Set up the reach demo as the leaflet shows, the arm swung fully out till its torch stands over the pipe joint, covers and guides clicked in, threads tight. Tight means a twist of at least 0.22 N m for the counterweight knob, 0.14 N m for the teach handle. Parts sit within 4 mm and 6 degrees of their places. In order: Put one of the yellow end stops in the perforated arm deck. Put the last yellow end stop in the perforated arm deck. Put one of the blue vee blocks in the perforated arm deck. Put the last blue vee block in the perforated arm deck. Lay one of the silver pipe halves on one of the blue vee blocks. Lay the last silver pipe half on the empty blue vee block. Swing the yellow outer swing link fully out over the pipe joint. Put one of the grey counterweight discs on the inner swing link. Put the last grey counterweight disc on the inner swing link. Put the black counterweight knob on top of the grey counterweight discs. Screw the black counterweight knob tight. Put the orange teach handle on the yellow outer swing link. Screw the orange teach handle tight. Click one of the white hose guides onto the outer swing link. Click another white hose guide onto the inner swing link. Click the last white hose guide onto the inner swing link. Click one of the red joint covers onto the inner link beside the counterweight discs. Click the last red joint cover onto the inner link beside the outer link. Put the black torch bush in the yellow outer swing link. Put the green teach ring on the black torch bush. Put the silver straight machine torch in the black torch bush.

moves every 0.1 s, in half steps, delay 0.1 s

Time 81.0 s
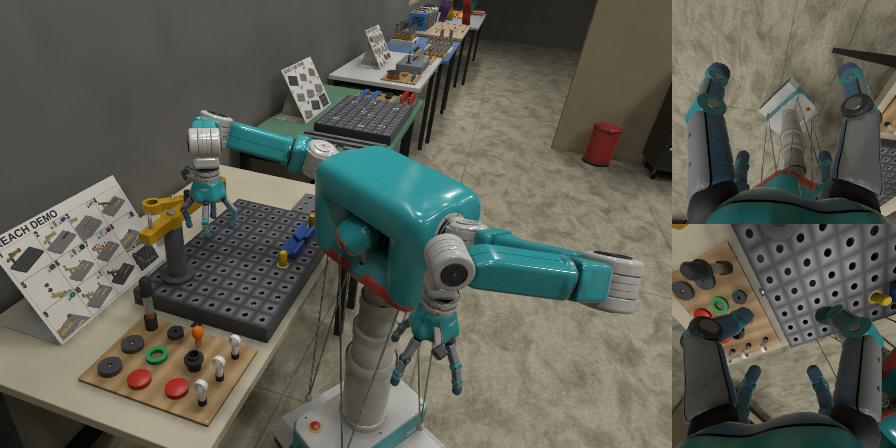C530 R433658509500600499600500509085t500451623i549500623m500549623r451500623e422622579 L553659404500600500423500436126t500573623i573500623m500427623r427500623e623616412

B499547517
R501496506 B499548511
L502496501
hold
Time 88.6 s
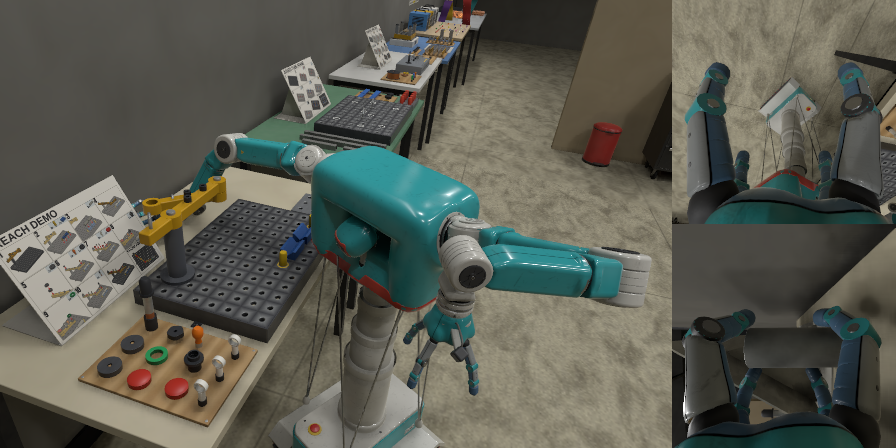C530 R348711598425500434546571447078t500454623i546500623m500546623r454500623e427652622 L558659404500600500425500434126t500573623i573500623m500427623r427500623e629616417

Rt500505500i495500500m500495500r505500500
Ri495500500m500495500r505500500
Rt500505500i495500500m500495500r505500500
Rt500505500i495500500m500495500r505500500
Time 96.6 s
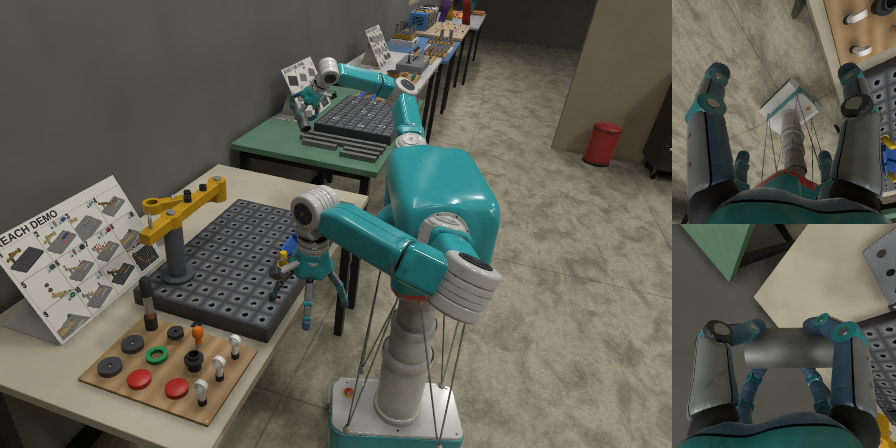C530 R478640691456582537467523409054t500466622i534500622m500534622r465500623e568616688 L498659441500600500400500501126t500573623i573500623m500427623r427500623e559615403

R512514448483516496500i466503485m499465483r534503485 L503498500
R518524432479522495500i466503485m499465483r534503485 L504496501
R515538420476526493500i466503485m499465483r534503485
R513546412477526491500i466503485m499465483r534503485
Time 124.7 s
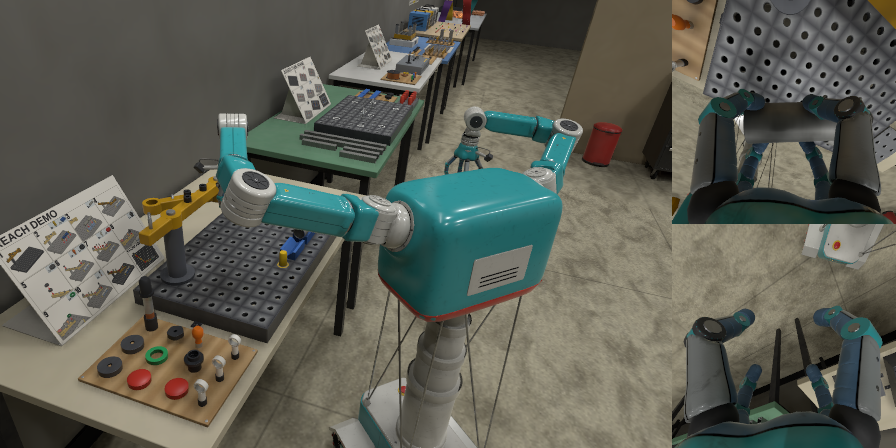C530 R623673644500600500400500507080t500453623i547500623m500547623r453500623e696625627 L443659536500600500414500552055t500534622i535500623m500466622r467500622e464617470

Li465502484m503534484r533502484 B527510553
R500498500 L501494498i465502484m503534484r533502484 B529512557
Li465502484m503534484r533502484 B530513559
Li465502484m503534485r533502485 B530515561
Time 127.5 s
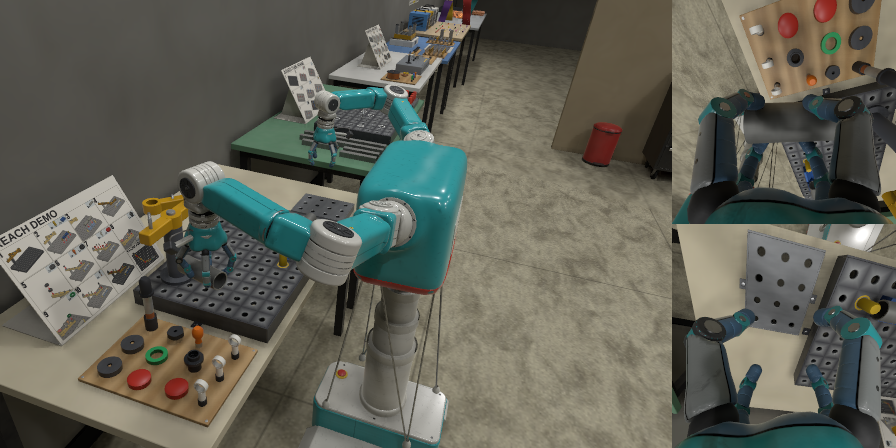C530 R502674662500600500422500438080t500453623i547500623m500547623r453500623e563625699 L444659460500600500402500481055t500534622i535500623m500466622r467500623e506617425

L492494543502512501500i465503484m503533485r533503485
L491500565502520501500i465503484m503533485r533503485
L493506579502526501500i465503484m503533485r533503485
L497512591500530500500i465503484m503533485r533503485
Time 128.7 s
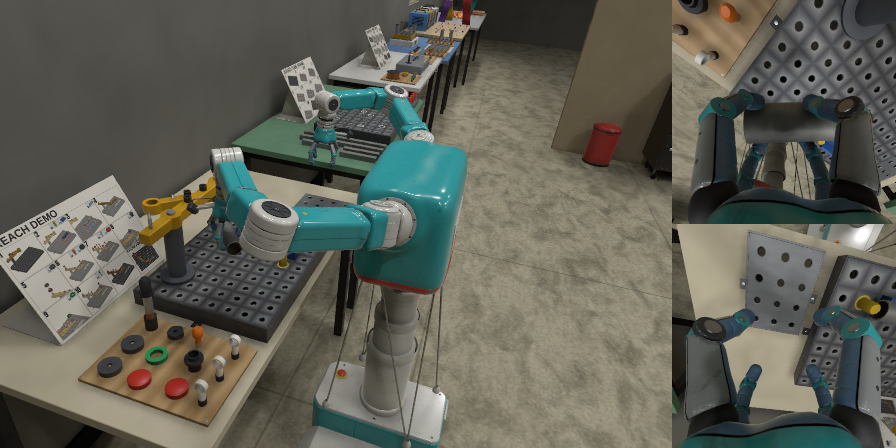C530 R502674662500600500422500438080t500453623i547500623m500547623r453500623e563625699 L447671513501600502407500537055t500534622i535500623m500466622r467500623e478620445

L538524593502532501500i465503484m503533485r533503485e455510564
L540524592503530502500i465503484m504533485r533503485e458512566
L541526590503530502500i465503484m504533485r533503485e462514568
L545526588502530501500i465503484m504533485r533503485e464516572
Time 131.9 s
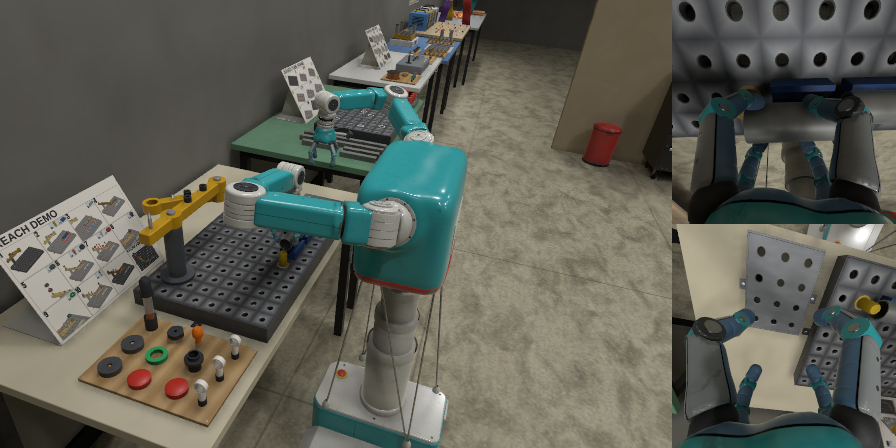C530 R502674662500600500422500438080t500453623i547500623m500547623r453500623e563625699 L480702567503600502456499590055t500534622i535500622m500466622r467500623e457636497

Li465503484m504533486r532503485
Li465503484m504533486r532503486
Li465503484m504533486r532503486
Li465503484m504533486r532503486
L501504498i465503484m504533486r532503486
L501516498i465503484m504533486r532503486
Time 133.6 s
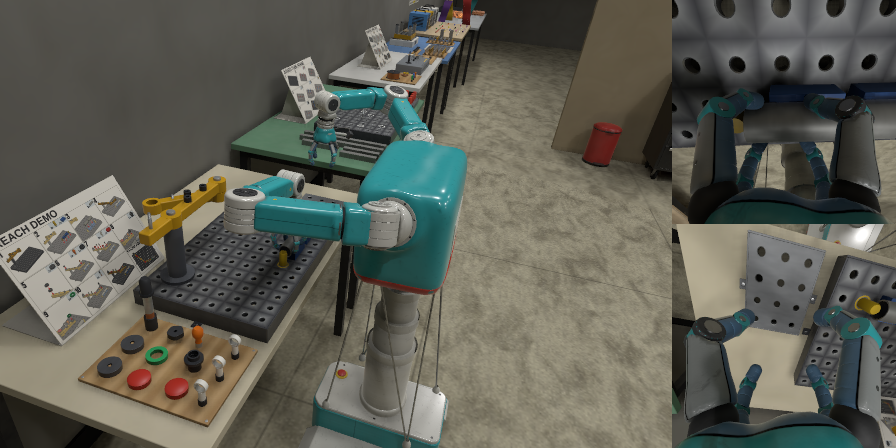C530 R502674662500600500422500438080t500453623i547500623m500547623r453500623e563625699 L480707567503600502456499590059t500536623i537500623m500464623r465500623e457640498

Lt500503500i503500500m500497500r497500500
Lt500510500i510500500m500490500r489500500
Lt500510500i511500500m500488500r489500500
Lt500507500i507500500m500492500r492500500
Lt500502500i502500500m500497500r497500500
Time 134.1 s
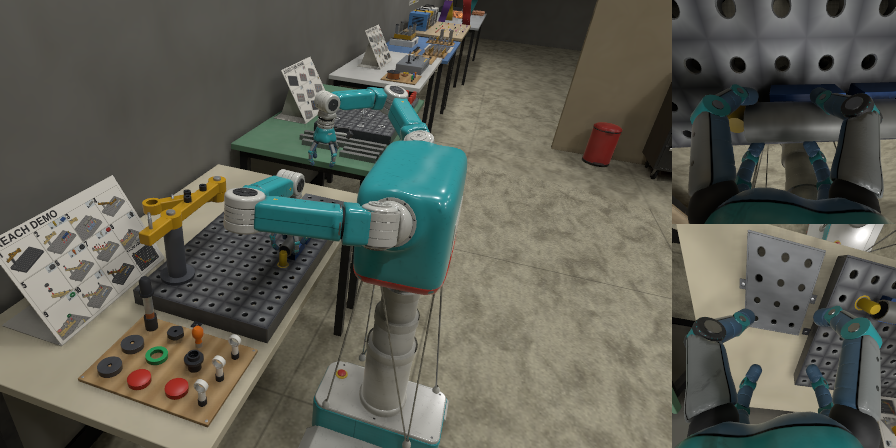C530 R502674662500600500422500438080t500453623i547500623m500547623r453500623e563625699 L480707567503600502456499590076t500545623i545500623m500456623r456500623e457640497

L503494500
L503480500m500501500
L501458498
L499436494
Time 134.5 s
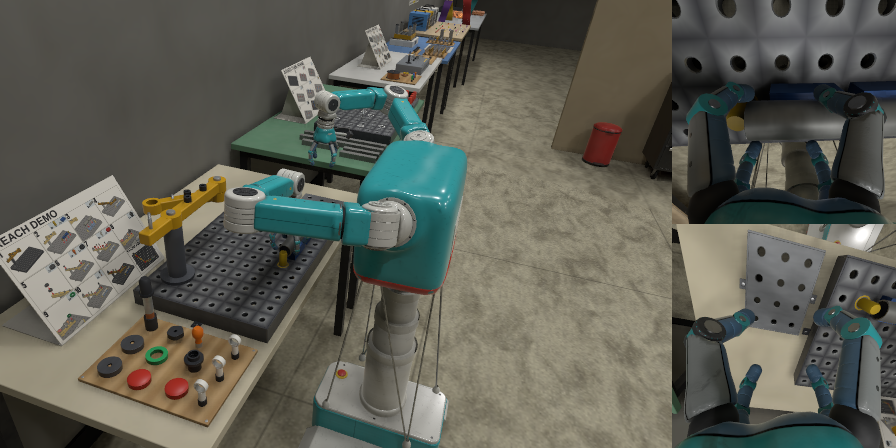C530 R502674662500600500422500438080t500453623i547500623m500547623r453500623e563625699 L480706567503600502456499590081t500547623i547500623m500453623r453500623e457639497

Re500500500 L495422487500498500500e504448481
L486414468500494500500
L475414446499492502500
L469424426499490502500
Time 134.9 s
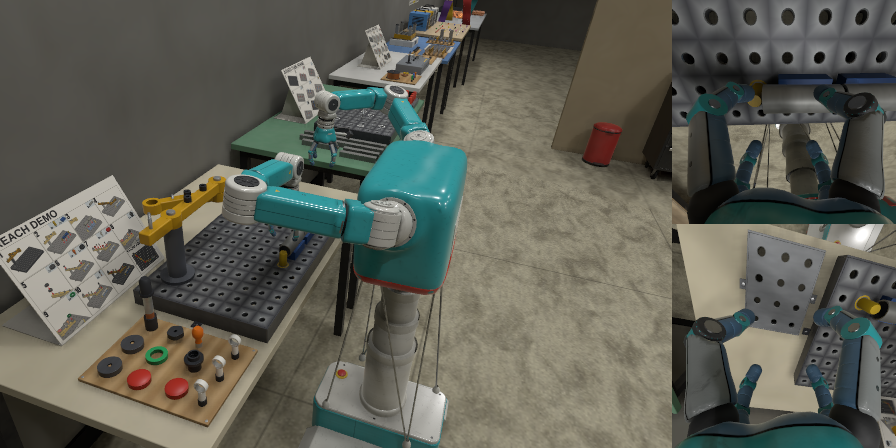C530 R502674662500600500422500438080t500453623i547500623m500547623r453500623e563625699 L478691564503600503454499589081t500547623i547500623m500453623r453500623e458630492

L464434419497490500500
L461442414497490500500
L457446411499490502500
L457452408499488502500
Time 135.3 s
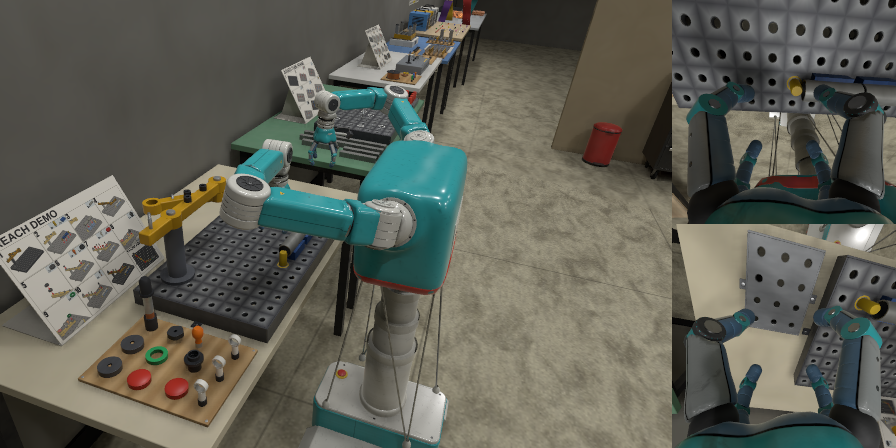C530 R502674662500600500422500438080t500453623i547500623m500547623r453500623e563625699 L470677547502600502448499585081t500547623i547500623m500453623r453500623e462622474

L457456408497488500500
L457458411497490500500
L460458415499490502500
L467462425499490502500
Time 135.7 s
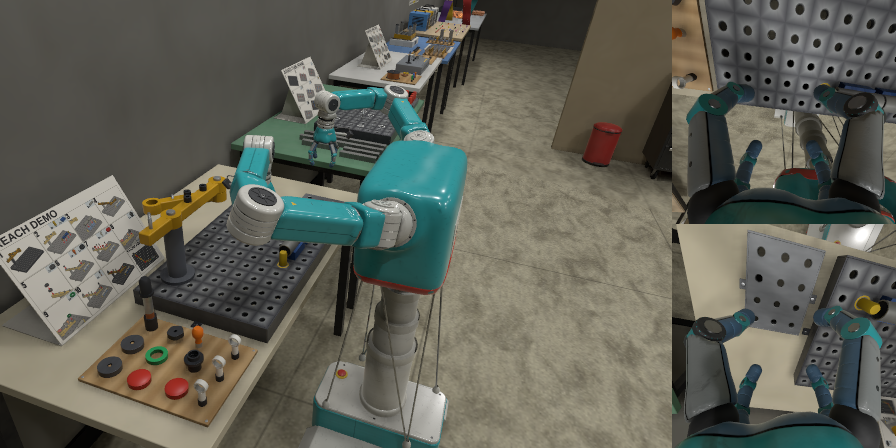C530 R502674662500600500422500438080t500453623i547500623m500547623r453500623e563625699 L461667527501600501441500581081t500547623i547500623m500453623r453500623e471619455

L472466439499490502500
L478470455497492500500e524490473
L484476467497494500500e519486484
L493484483500496500500e511492491
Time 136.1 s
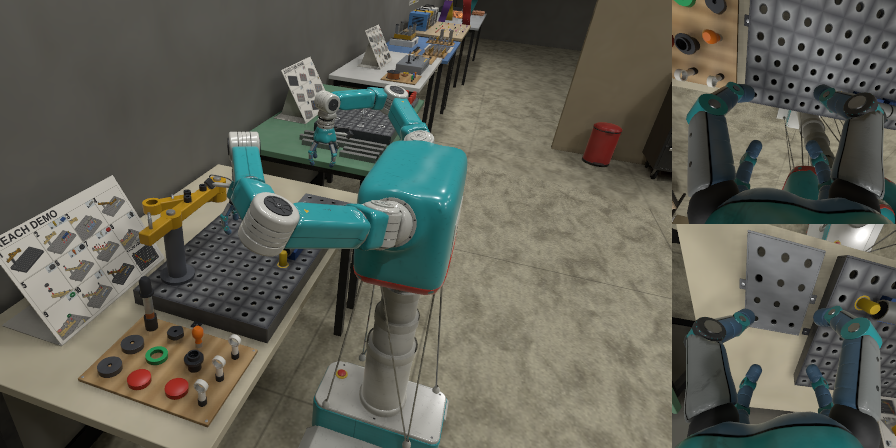C530 R502673662500600500422500438080t500453623i547500623m500547623r453500623e563625699 L454661514500600501436500577081t500547623i547500623m500453623r453500623e478618446

L499492494500498500500
hold
hold
hold
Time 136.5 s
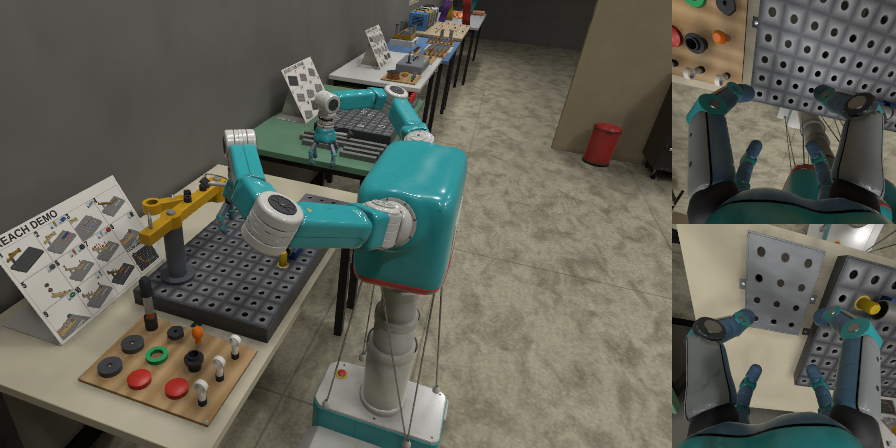C530 R502674662500600500422500438080t500453623i547500623m500547623r453500623e563625699 L453659512500600500434500575081t500547623i547500623m500453623r453500623e479616445

hold
B501500492
B504500478
B507499461
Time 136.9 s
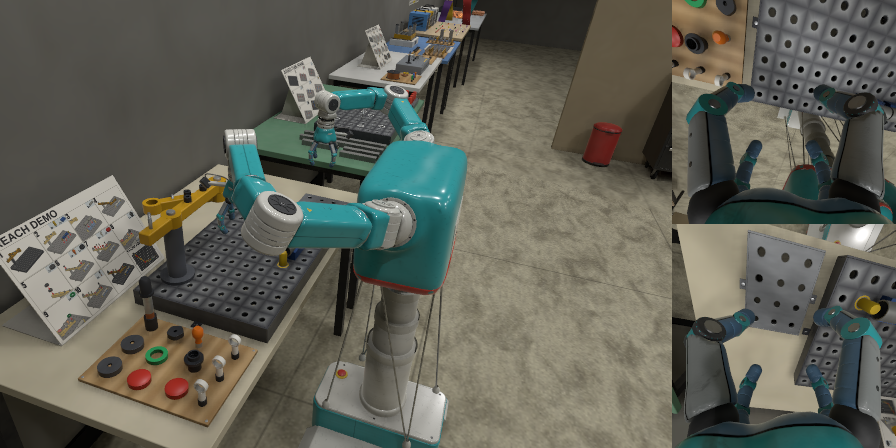C530 R503673662500600500421500438080t500453623i547500623m500547623r453500623e564625699 L453659512500600500435500576081t500547623i547500623m500453623r453500623e478616445

R503498502 L500498503 B509498447
B511497437
B513495434
L499496502 B513493438
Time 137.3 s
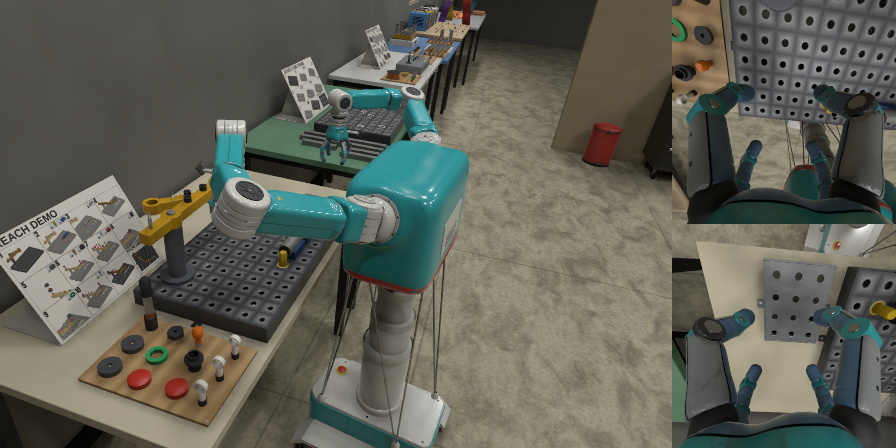C530 R516673671500600500413500451080t500453623i547500623m500547623r453500623e582625698 L444659531500600500447500585081t500547623i547500623m500453623r453500623e459617460

B512491448
B510489462
B507487476
L503496495 B504486487
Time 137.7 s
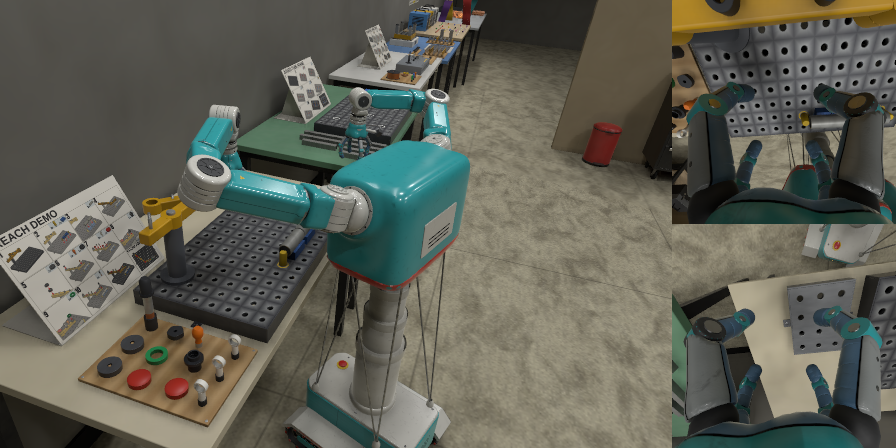C530 R533674680500600500405500468080t500453623i547500623m500547623r453500623e603625694 L436659555500600500463500593081t500547623i547500623m500453623r453500623e438616483

R501494496 L505496493
hold
R500498500
hold
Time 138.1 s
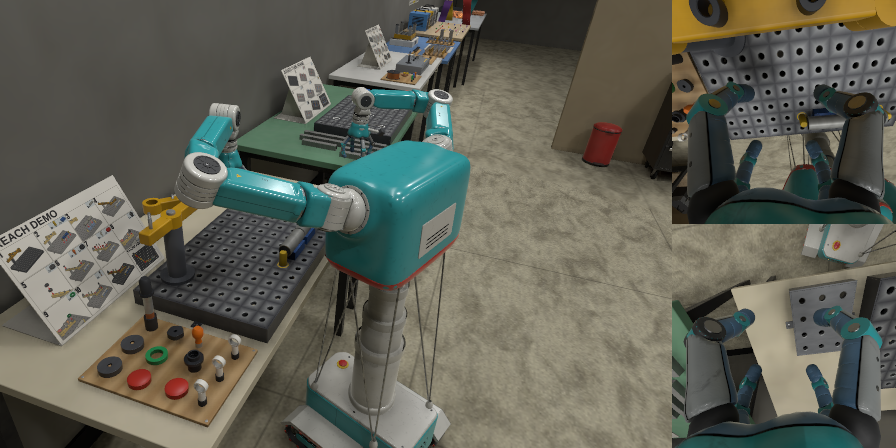C530 R534673679499600500405500469080t500453623i547500623m500547623r453500623e604625693 L436659556500600500465500594081t500547623i547500623m500453623r453500623e436616485

hold
hold
hold
hold
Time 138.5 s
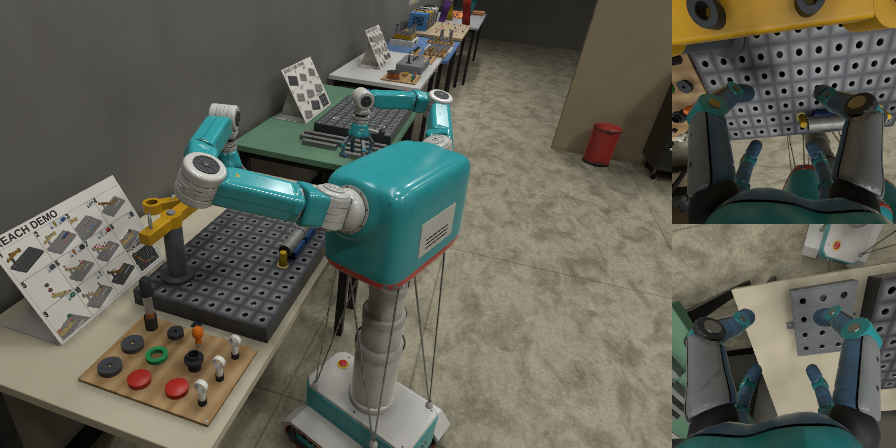C530 R534673680500600500405500469080t500453623i547500623m500547623r453500623e605625693 L435659557500600500465500594081t500547623i547500623m500453623r453500623e436616485

hold
L487490501500492500500t500496500i497500500m500503500r503500500 B500500500
L472482502500482500500t500494500i491500500m500508500r509500500
L456476503500474500500t500497500i497500500m500502500r503500500
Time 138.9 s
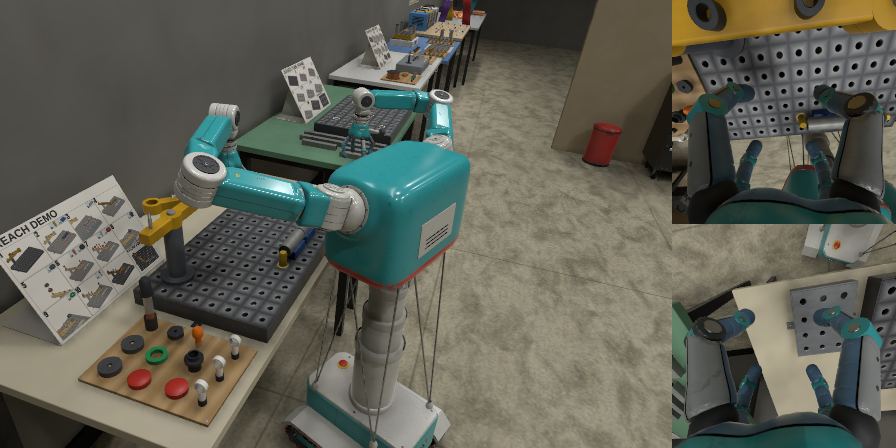C530 R535674680500600500405500470080t500453623i547500623m500547623r453500623e605625692 L434659557500600500463500593080t500547623i546500623m500454623r453500623e436616485

R498498499 L434480507500466500500t500493500i490500499m500510499r510500499
L417482510500462500500t500501500i502500500m500498500r498500500
L411480508500462500500
R501494498 L405482509500464500500
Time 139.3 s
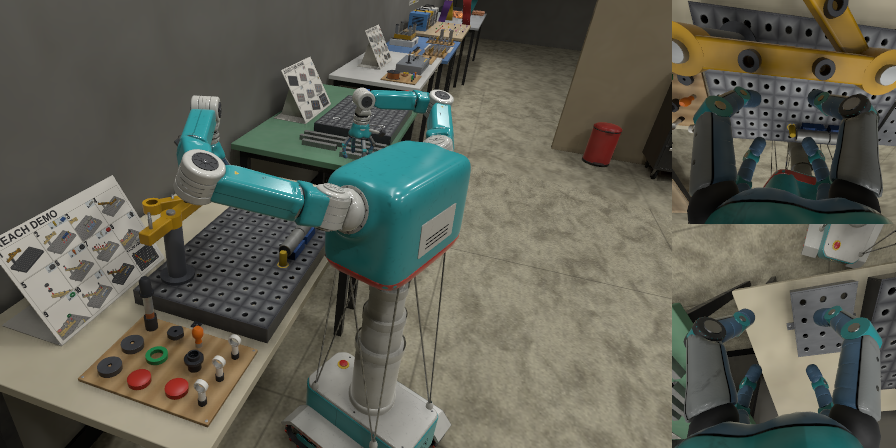C530 R535674680500600500405500470080t500453623i547500623m500547623r453500623e605625692 L421655559501600500443500582066t500540623i539500623m500461623r461500623e435616489

R500496500 L401486511499464502500
L401492511500462503500
L404496511500462503500
L410502510502462501500
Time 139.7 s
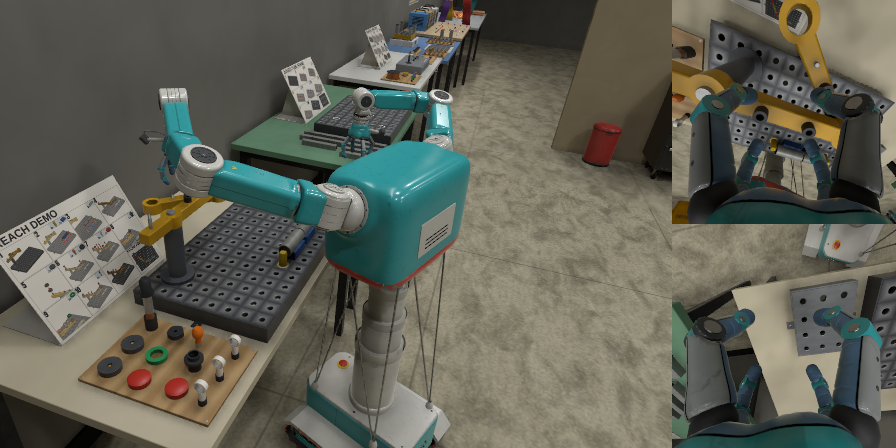C530 R534674680500600500405500470080t500453623i547500623m500547623r453500623e605625693 L400653562501600500422501563074t500544623i543500623m500456623r457500623e432617499

L419512511502464501500
L434524510499464502500
R503498500 L451530507499464502500
L470530504500470503500
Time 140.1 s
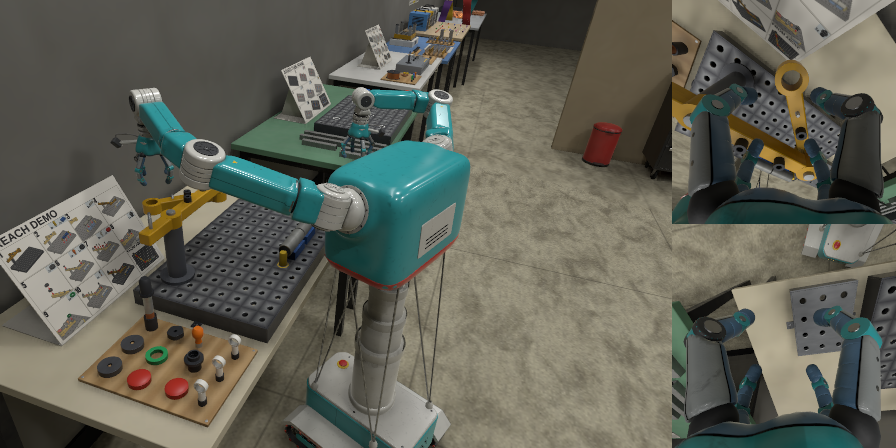C530 R534673680500600500405500470080t500453623i547500623m500547623r453500623e605625693 L382656564501600500408501539074t500544623i543500623m500456623r457500623e431620513

R504496498 L486526502500478503500
L497516500
L500504500500496500500
hold
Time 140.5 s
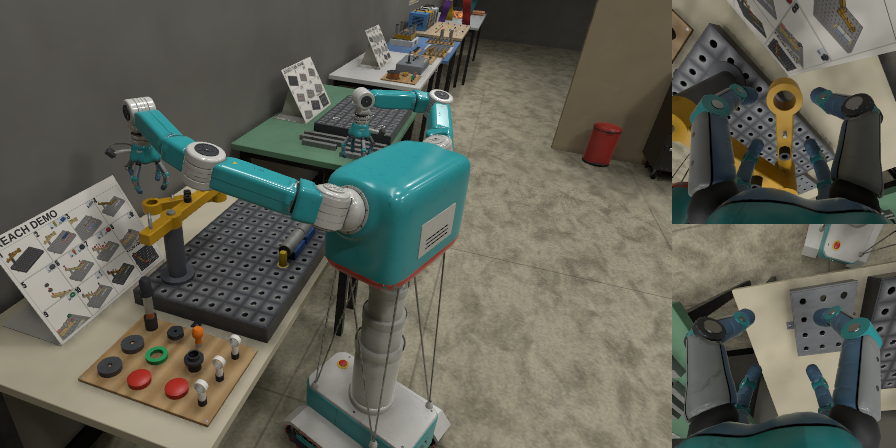C530 R535673680500600500405500470080t500453623i547500623m500547623r453500623e605625693 L378662565500600500403500523074t500544623i543500623m500456623r457500623e430622516

hold
hold
hold
L503508500
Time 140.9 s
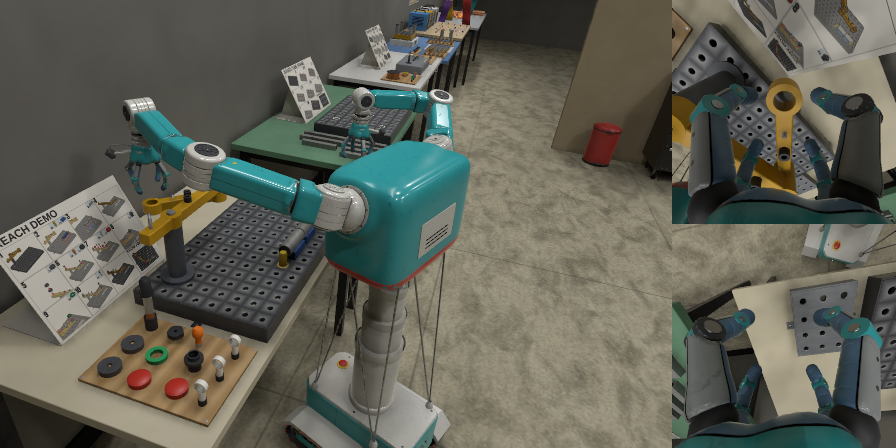C530 R535673680500600500405500470080t500453623i547500623m500547623r453500623e605625693 L378662565500600500403500523074t500544623i543500623m500456623r457500623e430622516

L504524501501502498500
L504540501
L504546501
L503544500
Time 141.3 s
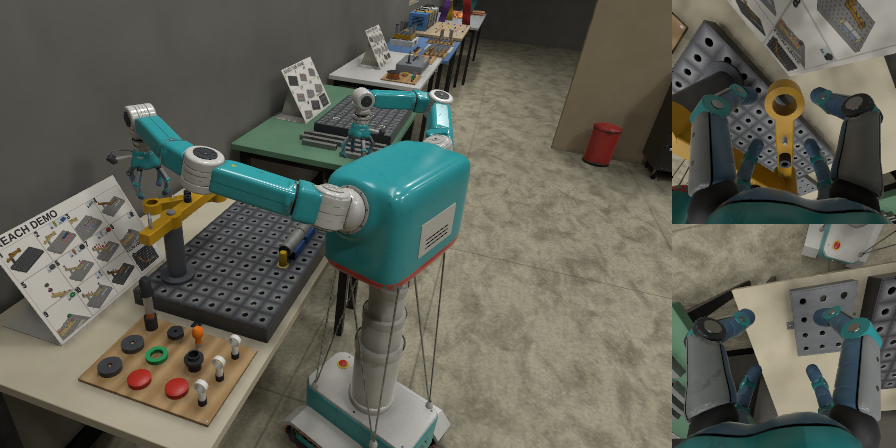C530 R535673680500600500405500470080t500453623i547500623m500547623r453500623e605625693 L378667565501600500403501524074t500544623i543500623m500456623r457500623e429625515

L503536500
L503528500
L501520498
hold
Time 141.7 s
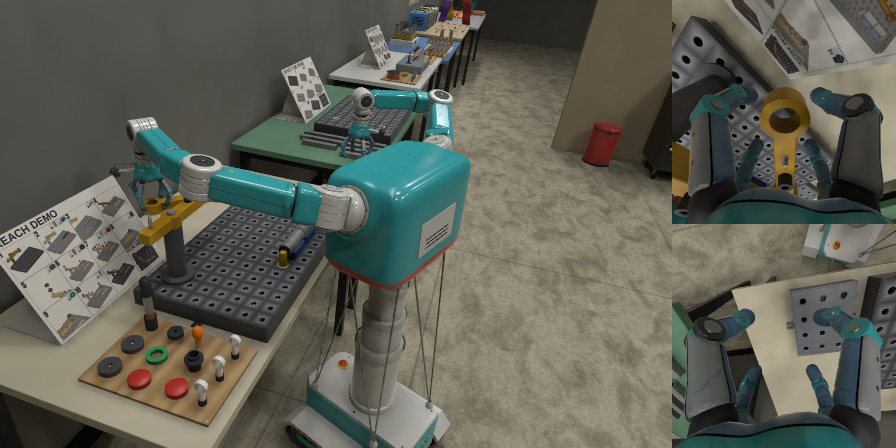C530 R535673680500600500405500469080t500453623i547500623m500547623r453500623e605625693 L378676565501600500403501524074t500544623i543500623m500456623r457500623e429629513

hold
hold
hold
L501496498498500499500t500496500i496500500m500504500r504500500
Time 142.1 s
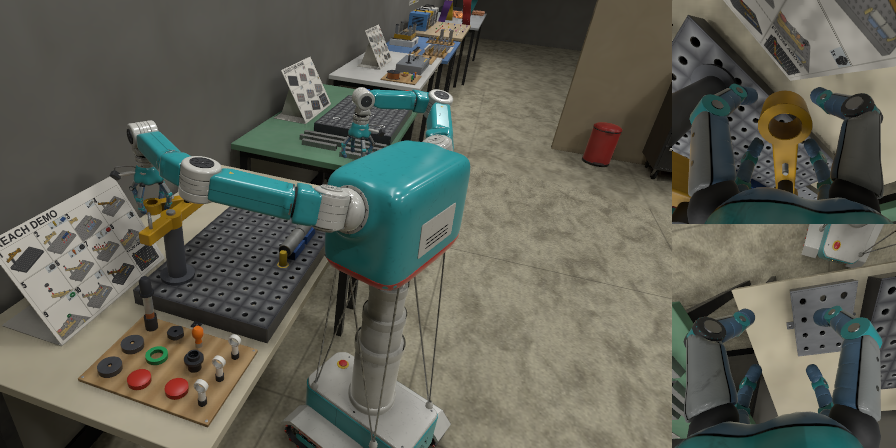C530 R535673680500600500405500470080t500453623i547500623m500547623r453500623e605625693 L378678565501600500403501524074t500544623i543500623m500456623r457500623e428630513

Lt500495500i495500500m500505500r505500500
L502496501500500500500i495500500m500505500r505500500
Lt500495500i495500500m500505500r505500500
Lt500496500i495500500m500505500r505500500
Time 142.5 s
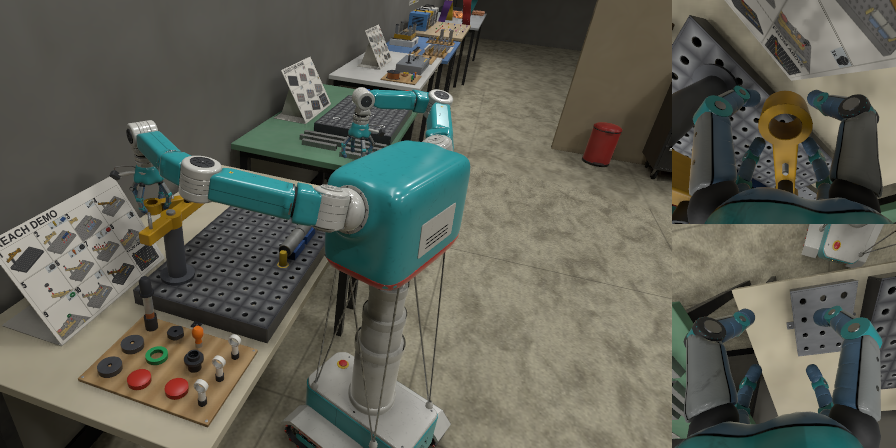C530 R535673680500600500405500470080t500453623i547500623m500547623r453500623e605625693 L378678565501600500403502523066t500539623i540500623m500460623r460500623e428630513

Lt500496500i495500500m500505500r505500500
Lt500496500i495500500m500505500r505500500
Lt500496500i495500500m500505500r505500500
Lt500496500i495500500m500505500r505500500
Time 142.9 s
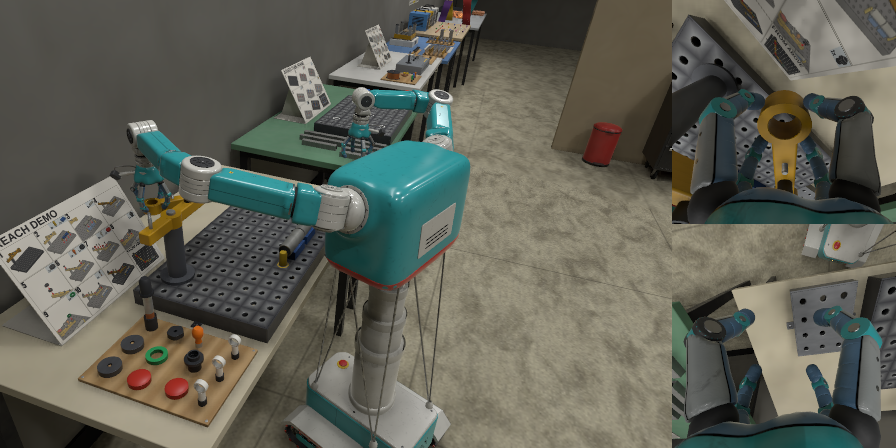C530 R535673680500600500405500470080t500453623i547500623m500547623r453500623e605625693 L378678565501600500403501523056t500535623i534500623m500465623r466500623e428630513

Lt500501500i501500500m500505500r505500500
Li501500500m500505500r500500499
L503496502500504500500t500496500i494500499m500504499r505500499
L503496507500508503500t500491498i487500496m500511496r511500496
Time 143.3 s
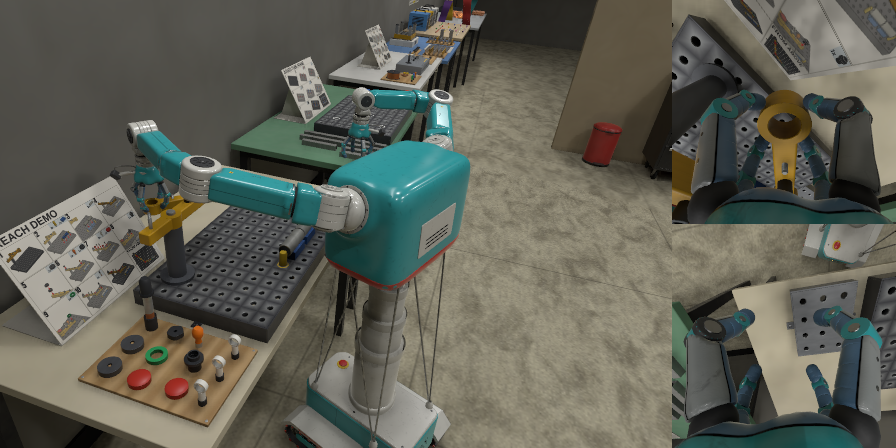C530 R535673680500600500405500470080t500453623i547500623m500547623r453500623e605625693 L378678565501600500403501524052t500535623i534500623m500470624r468500623e428630513

L506496516500514503500t500486497i481500494m500517494r517500495
L509496526500522500500t500487496i480500494
L515496535500530500500
L518496540500534500500
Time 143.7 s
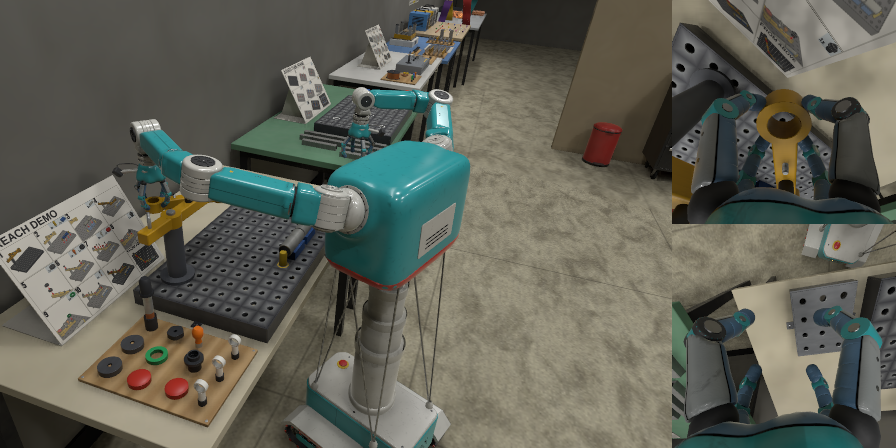C530 R535673680500600500405500470080t500453623i547500623m500547623r453500623e605625693 L379678569501600499406501535048t500533623i533500623m500471623r471500622e429630516

L523496543500536500500i481500494
L526496543500536500500
L529496542500538500500
L530496544500538500500
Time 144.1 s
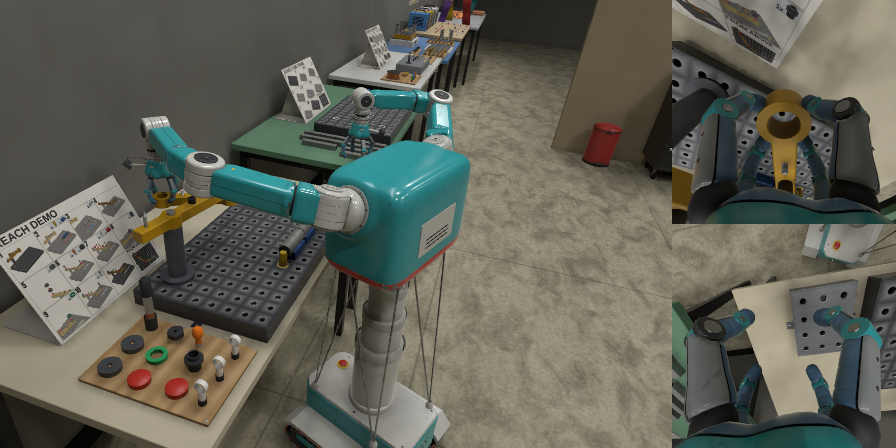C530 R535673680500600500405500470080t500453623i547500623m500547623r453500623e605625693 L383678577500600499419501558048t500533623i533500623m500471623r471500622e429630521

L533496543500536500500
L537496541501536498500
L541496539501538498500e505492513
L544496538500538500500
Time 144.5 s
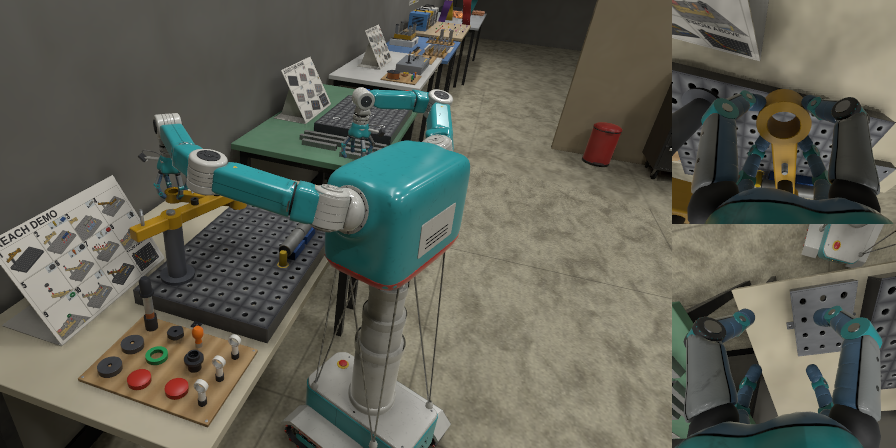C530 R534673680500600500405500469080t500453623i547500623m500547623r453500623e605625693 L390678586501600500437501578048t500533623i533500623m500471623r471500622e430630525

L548496536500536500500m501515495
L549496535500536500500m501515495
L551496531500536500500m501515495
L554496531500536500500m502515495
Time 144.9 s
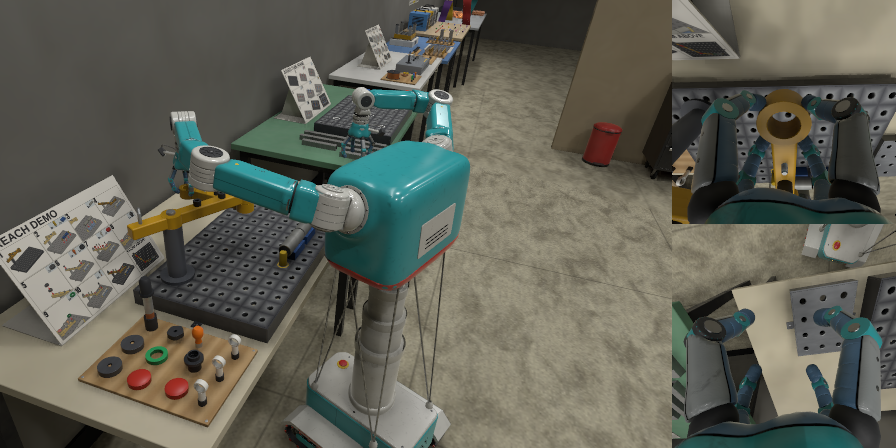C530 R534673680500600500405500470080t500453623i547500623m500547623r453500623e605625693 L399678593500600499460501592048t500533623i533500623m500471623r471500622e431629528

L556496528501536498500m502515495
L558496526501534498500m502515495
L560496523500534500500m502515495
L562496519500534500500m502515495
